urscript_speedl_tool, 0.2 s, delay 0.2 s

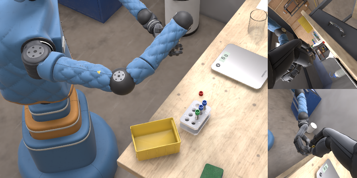R 75 1266 1245, 0 100 0, 0 0 100, 4, tips 15 37 123, 24 54 124, 6 62 124, -14 43 56. L 96 1328 1260, 92 -1 -38, 38 0 92, 0, tips 23 -50 117, 25 -65 123, 6 -34 89, -14 -67 121. Camera 1409, -6 78 62, 100 7 0

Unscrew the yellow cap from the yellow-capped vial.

speedl(in_tool([0.000, 0.000, 0.000, 0.00, 0.00, 0.00]), a=5) # right
rq_move(255) # right
set_thumb([0.000, 0.000, 0.000]) # right
set_index([0.000, 0.000, 0.000]) # right
set_middle([0.000, -0.005, -0.005]) # right
set_ring([0.000, 0.000, 0.000]) # right
speedl(in_tool([-0.004, 0.002, 0.001, 0.02, 0.01, 0.00]), a=5) # left
rq_move(254) # left
set_thumb([0.002, -0.008, -0.006]) # left
set_index([0.005, -0.033, 0.001]) # left
set_middle([0.000, -0.014, 0.016]) # left
set_ring([-0.002, -0.021, -0.006]) # left
